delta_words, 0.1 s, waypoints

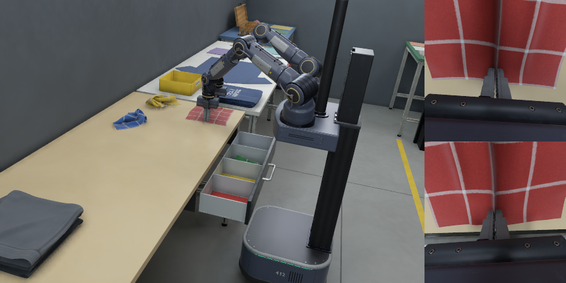R 86 818 2266, 0 100 0, -97 0 24, 3. L 35 818 2054, 0 100 0, 97 0 -24, 3. Base. Camera 1633, 3 42 91, 100 -8 0

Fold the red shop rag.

R left 5 up 25 tipaway 0 open 3 L left 5 up 30 ccw 1 close 3 B499500500
